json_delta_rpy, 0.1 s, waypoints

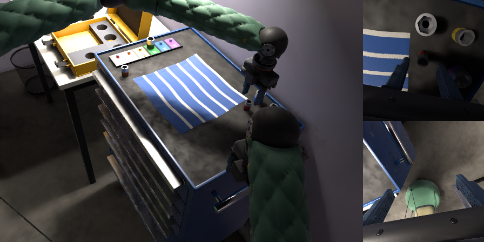R 719 -175 1099, 0 0 -100, 0 -100 0, 110. L 950 152 1025, 0 0 -100, 22 -98 0, 49. Base. Camera 425 -411 1688, 30 59 -75, 93 -35 9

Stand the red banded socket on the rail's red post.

{"right": {"position": {"x": 0.3, "y": 0.6, "z": 0.0}}, "left": {"position": {"x": 0.8, "y": 0.7, "z": -36.9}, "rotation": {"roll": 0.0, "pitch": -0.2, "yaw": 0.0}}, "base": {"forward": 0.0, "left": -0.1, "turn_left": 0.0}}
